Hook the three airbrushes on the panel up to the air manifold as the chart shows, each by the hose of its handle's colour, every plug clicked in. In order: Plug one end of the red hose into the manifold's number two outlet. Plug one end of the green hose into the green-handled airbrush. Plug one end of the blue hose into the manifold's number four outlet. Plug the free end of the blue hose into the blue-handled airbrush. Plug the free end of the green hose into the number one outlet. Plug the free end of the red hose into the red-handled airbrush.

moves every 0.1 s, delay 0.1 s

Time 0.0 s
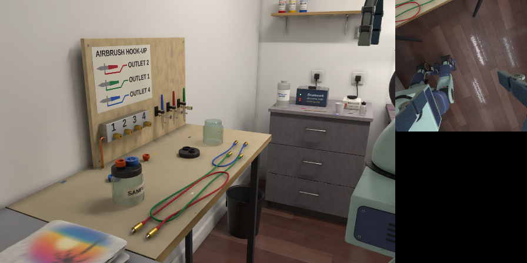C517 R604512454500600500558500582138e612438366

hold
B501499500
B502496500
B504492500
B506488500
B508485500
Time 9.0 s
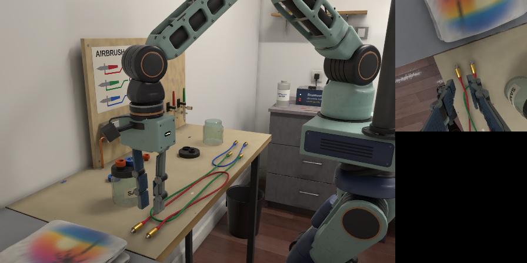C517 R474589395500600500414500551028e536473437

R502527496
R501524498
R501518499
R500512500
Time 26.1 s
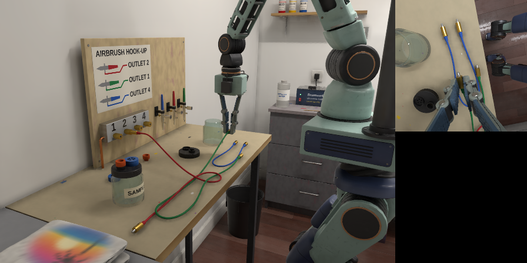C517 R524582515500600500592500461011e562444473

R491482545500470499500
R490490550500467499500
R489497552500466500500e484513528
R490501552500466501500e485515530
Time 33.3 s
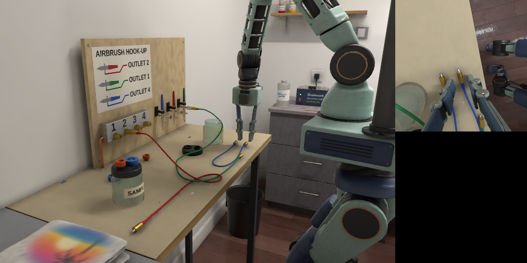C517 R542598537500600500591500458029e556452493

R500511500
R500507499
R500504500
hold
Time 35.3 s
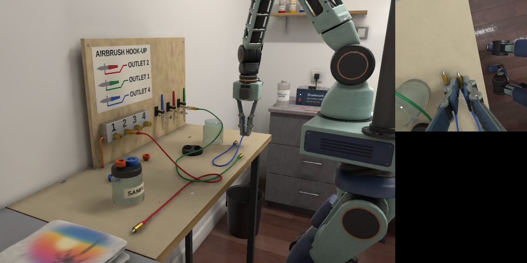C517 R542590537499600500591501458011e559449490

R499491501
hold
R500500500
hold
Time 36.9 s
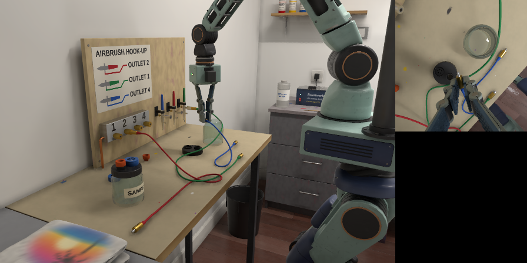C517 R501575523501600500588499547011e555449480

R448503483499467501500
R449503487500470501500
R451504491500474501500
R455506499500482501500
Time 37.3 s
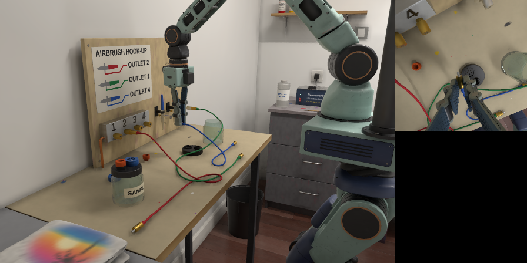C517 R479577517501600500557499582011e545457481

R460507507500490501500
R469506511
R479505510500499501500
R489502506
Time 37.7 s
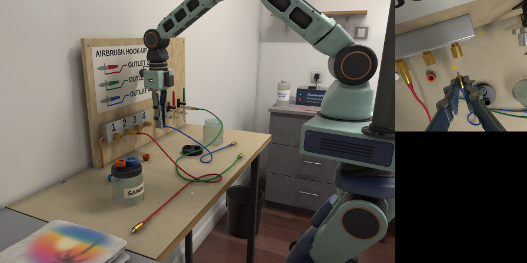C517 R464579520501600500546500589011e535468485

hold
hold
R500500499
hold
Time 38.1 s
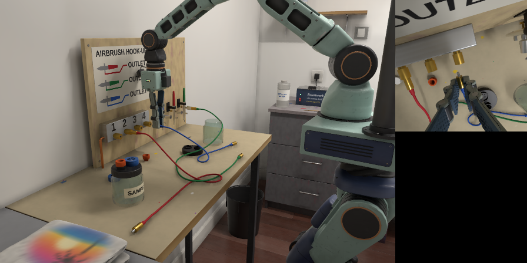C517 R462580520500600500545500589011e533470486

R500500500
hold
hold
R499500504
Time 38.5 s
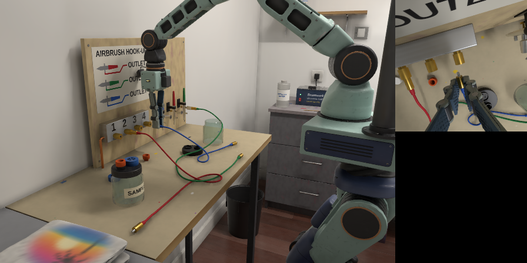C517 R462580520500600500546500589011e533470486

R499500508
R498500508
R497500506
R495500504
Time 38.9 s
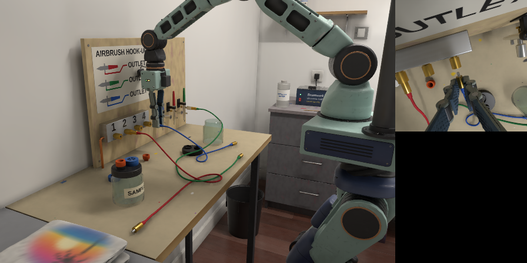C517 R461580523500600500546500589011e533471488

R495500504
R494500503
R493500503
R491500505
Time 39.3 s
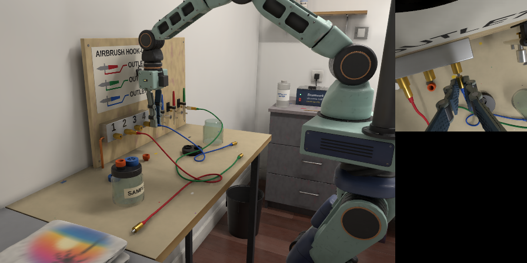C517 R460580524500600500545500589011e531473489

R490499506
R489499506
R489499506
R491499505
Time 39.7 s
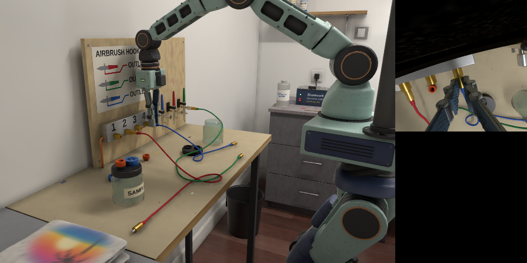C517 R458580525502600499545500589011e529477490

R493499504
R498500502
R503500500
R503500499
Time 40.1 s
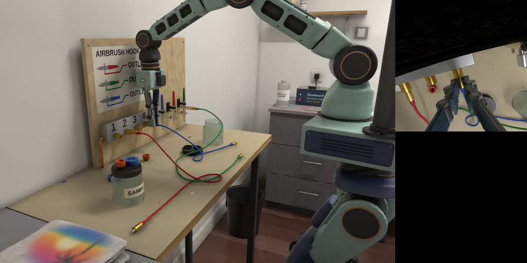C517 R458580525501600499545500589011e530476490

R503500499
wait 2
R501500500
R500500500500500499517
hold
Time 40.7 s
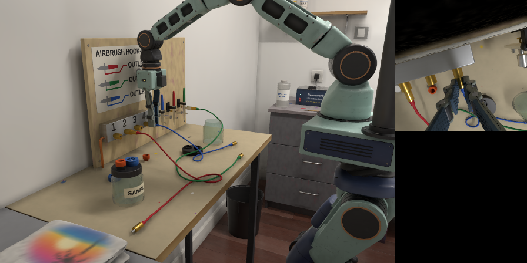C517 R458580525499600500545500589011e531474489

hold
R500500500
R500499500
R503490499
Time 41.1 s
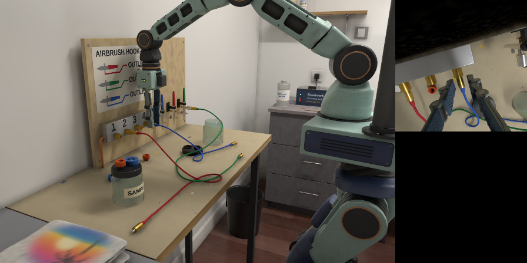C517 R458580525500600500545500589029e530475489

R508481497500501500500
R519475496500507500500
R531477496500514500500
R542486497500522500500
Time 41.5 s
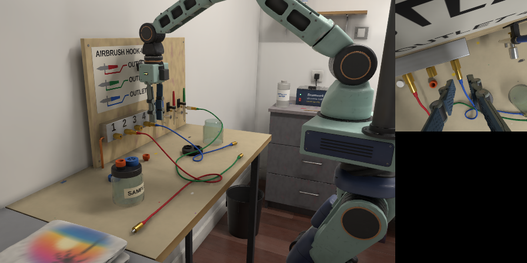C517 R460574524500600500547500588029e534469488

R549495498499529500500
R550501502499534500500
R550502505499537501500e523479488
R548503506499538501500
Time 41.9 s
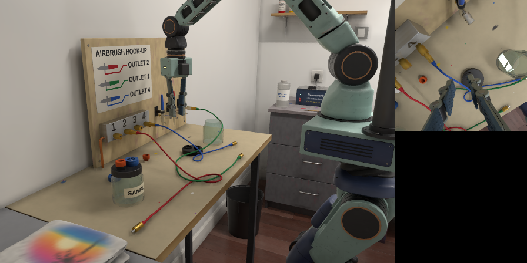C517 R482570524499600500580501560029e547455483

R546503508499538501500
R546503509499539501500
R545503509499539502500
R545503508500539502500
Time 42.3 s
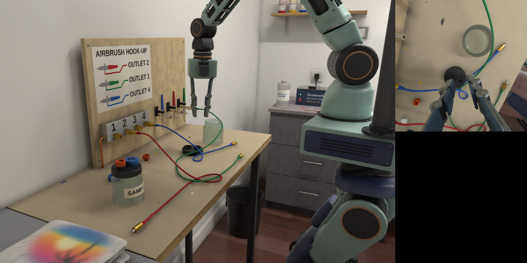C517 R502571527496600500600504506029e556448479

R545504509501539501500
R543507510501539501500
R540512511501538501500
R532522513501535501500
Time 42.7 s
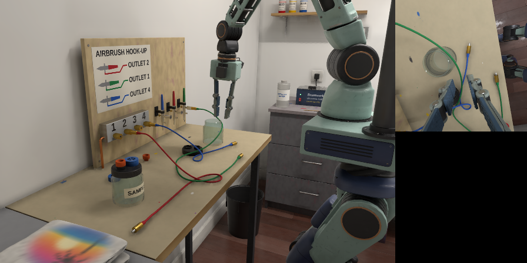C517 R522573531493600504586508449029e565443477

R521530514501531500500
R511530512501523500500
R504522508501513500500
R502510504501505500500
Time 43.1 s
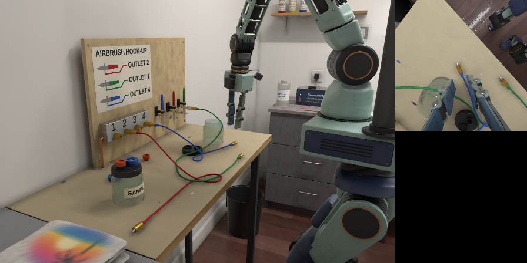C517 R532584537494600507554509416029e559447480

hold
R500500500
hold
R499502500500500500496
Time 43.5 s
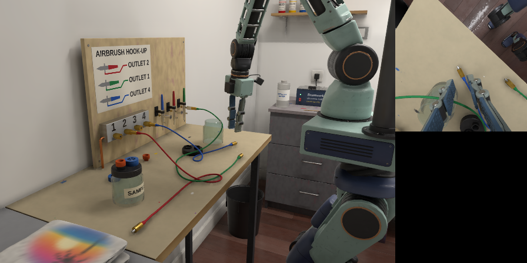C517 R532587538495600508550510414029e557448481

R499508501
R499516501
R498523502500501500500
R498526502
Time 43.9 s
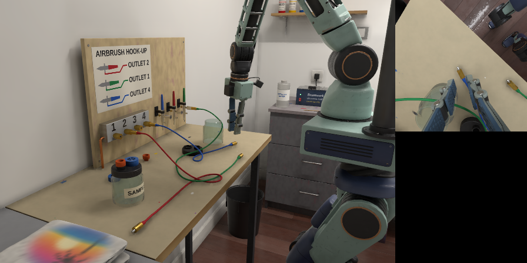C517 R532591538495600508550510414025e554450484

R499524502
R499518501
R499511501
R500506500
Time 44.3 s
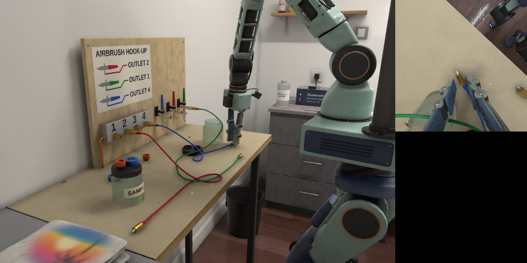C517 R531601539495600508549510413025e549455490

R500503501
R500501500
hold
R500500500500500500475
hold
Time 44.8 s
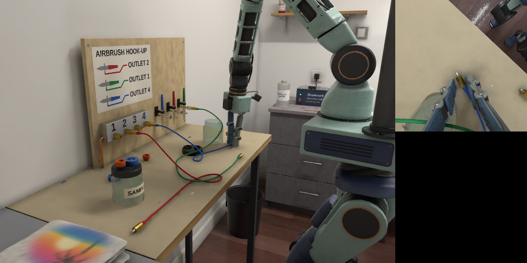C517 R531602539495600508549510413025e549456492

hold
hold
hold
hold
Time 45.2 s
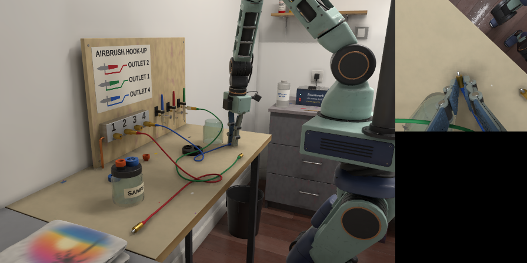C517 R531602539495600508549510413012e549456492

R500499500
R500491499
R501482498
R502473497
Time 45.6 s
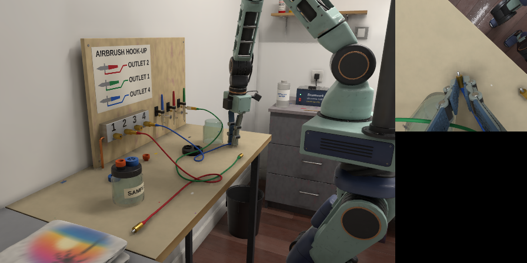C517 R531601539495600508549510413012e549455491

R502469497
R501473498
R501480498
R500491499
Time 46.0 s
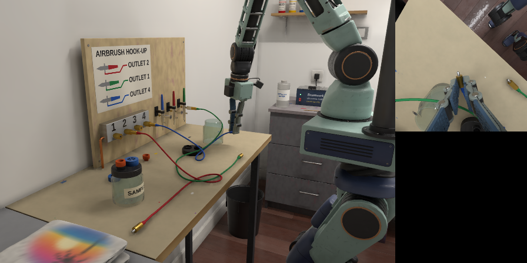C517 R532589538494599509549510414012e556449482

R500497500
hold
hold
R505492497500499500500
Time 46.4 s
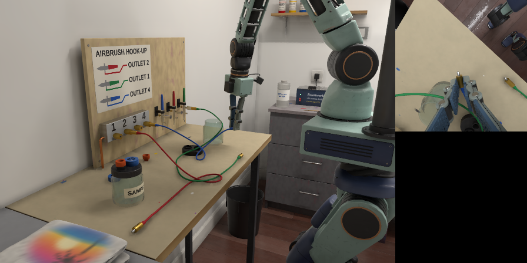C517 R532586537495600508549510413012e557448481

R509482494500496500500
R504476493499485500500
R493478496499473499500
R481487501499465498500
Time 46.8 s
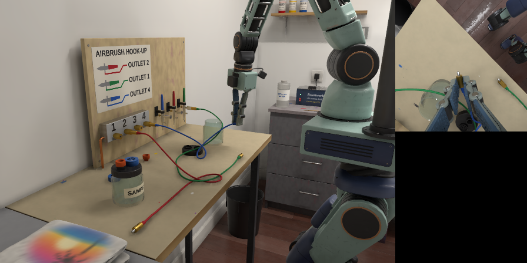C517 R534580535494599508558510419012e564444478

R472495503499461498500
R468500505499459498500
R468500505499459498500
R468500505499459499500e483511512
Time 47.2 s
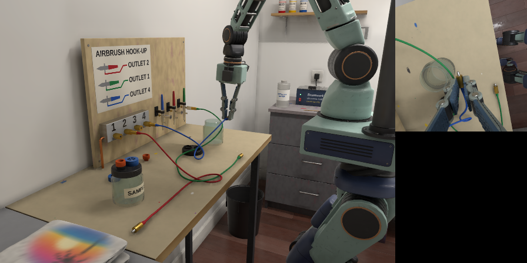C517 R523576536494600503592507462012e563445482

R467500505500459499500e483512511
R468501505500460499500
R468500506500459499500
R468500505501459499500
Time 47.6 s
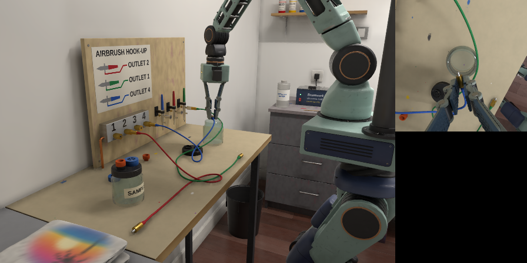C517 R509576538496600499597504522012e556450487

R468500505501460499500
R466501507501461499500
R463503510501464499500
R463505512501475500500
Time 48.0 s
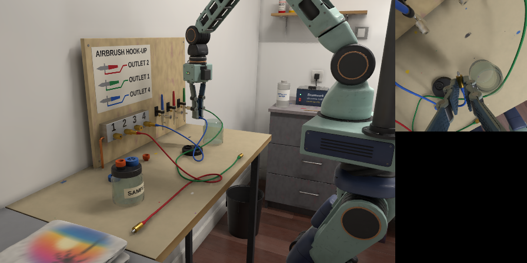C517 R495576541500600498567501574012e549456493

R464506514501485500500
R471506513501493501500
R479505510
R489502505
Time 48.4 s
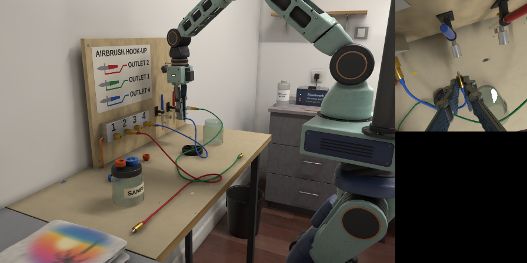C517 R480579547501600499545500589012e541467499

hold
R500500500
hold
R500500501
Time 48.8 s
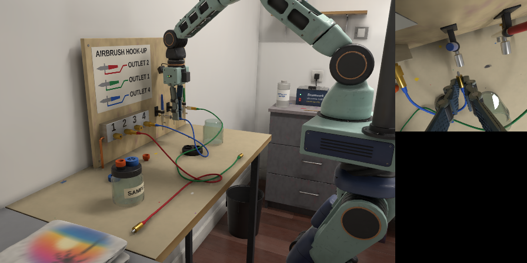C517 R478579548500600500545500589012e539469500

R501500503
R501500506
R501500506
R499500504
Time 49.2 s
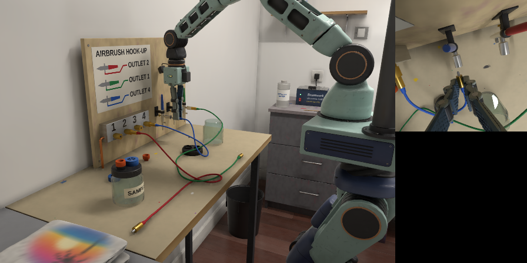C517 R478579549500600500545500589012e539469501

R497500503
R495500503
R494500503
R493500503
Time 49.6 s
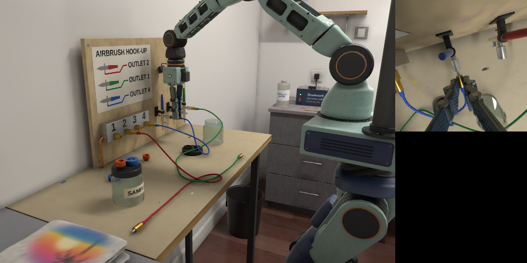C517 R477579551500600500545500589012e539470502

R491500505
R490499506
R489499506
R489499506
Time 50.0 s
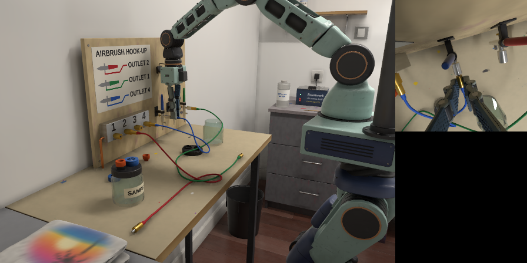C517 R475579551502600499545501589012e537473503

hold
R493500504
R498500501
R503500499
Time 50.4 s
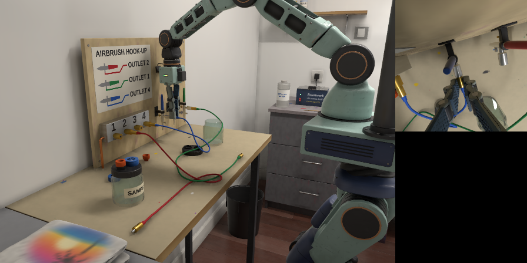C517 R474579552502600499545500589012e536474504

R504500498
hold
hold
R502500499
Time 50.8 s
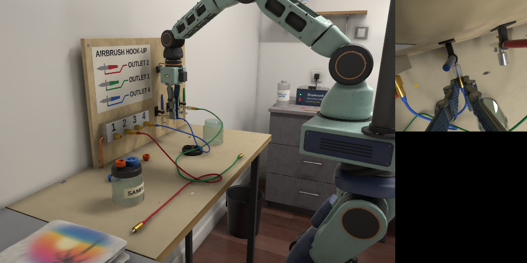C517 R474579552499600500545500589012e538472502

R500500500500500499516
hold
hold
hold
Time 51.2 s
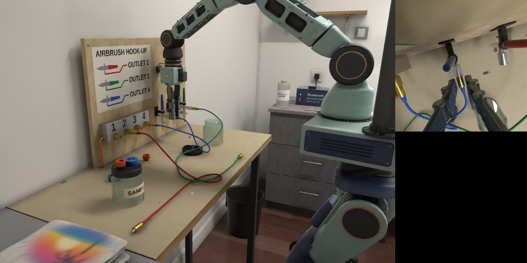C517 R474579552500600500545500589027e538472502

R501498500
R504489498
R509480494500500500516
R515479482500498500500
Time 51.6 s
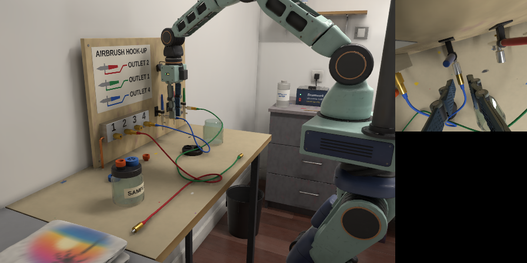C517 R476576551500600500545500589028e538471502

R520484470500496500536
R521494461499495500500
R521503457499494499536
R522508456500494499500
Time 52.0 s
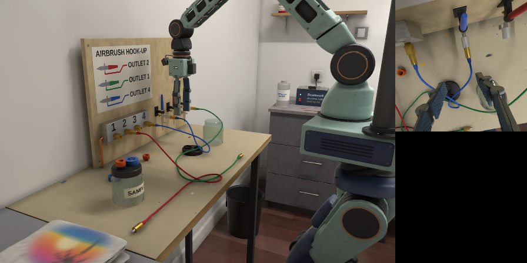C517 R484571538499600500540500592070e546459495

R521507457500494499521
R516504467499495499500e510488483
R511504477499497499500
R506503489
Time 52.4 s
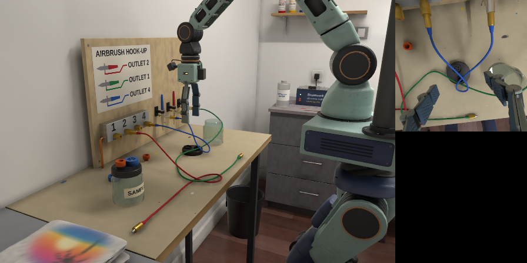C517 R492574522500600500532500595097e552452486

R502501496
hold
hold
hold
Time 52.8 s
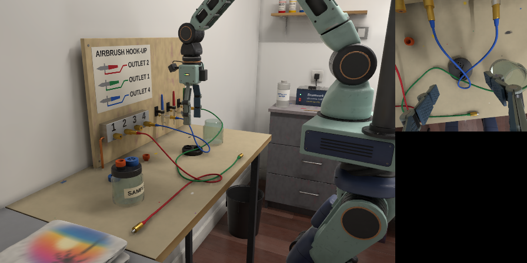C517 R493575520500600500532500595097e553451484

R498500501500492500460
R496501501500483500460
R495502501500475500460
R494503501500470500500
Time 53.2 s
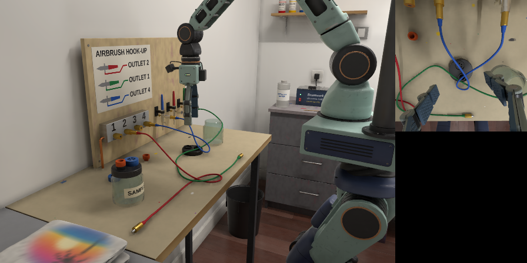C517 R492575520500600500516500599097e553451485

R493503501500467500500
R493504501500468500460
R495511501500474501460
R496520500500481501471
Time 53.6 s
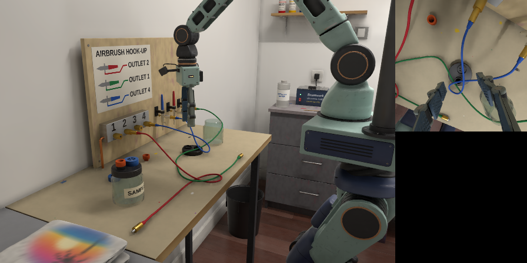C517 R489577520500600500468500595060e552453489

R498528500500490500500
R499533500
R500533500
R501529500
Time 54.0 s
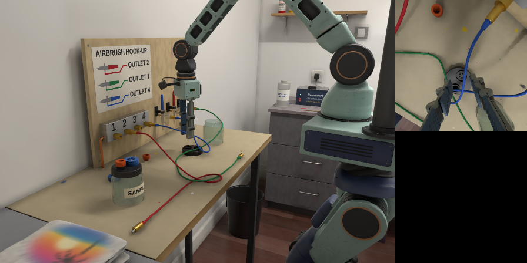C517 R488589520500600500456500590038e547458493

R501522500
R500515500500500500487
R500507500
R500502500
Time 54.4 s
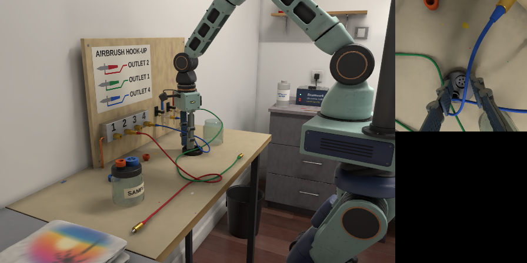C517 R488598520501600500456500590033e543463496

hold
hold
R499500500500504500494
R499500499500508501500
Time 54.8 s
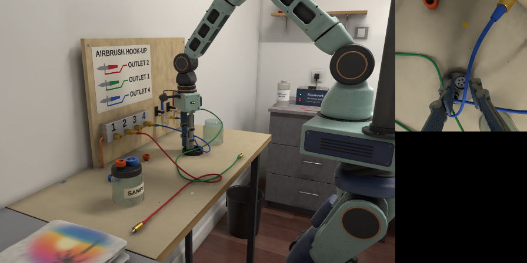C517 R488598520500600500456500590029e542463496

R499499499500512500500
R500499499500516500500
R500500499500518500500
R500500499500518500500
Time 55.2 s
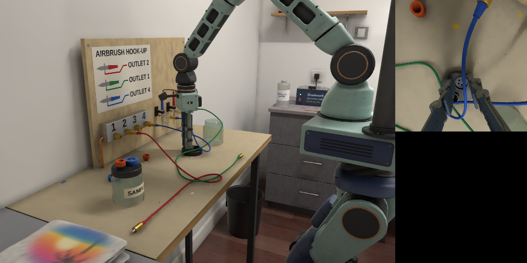C517 R488598520500600500476500597029e542463494

R500500499500519500500
R500500498500519500500
R501500498500518500500
R501499499500517500500
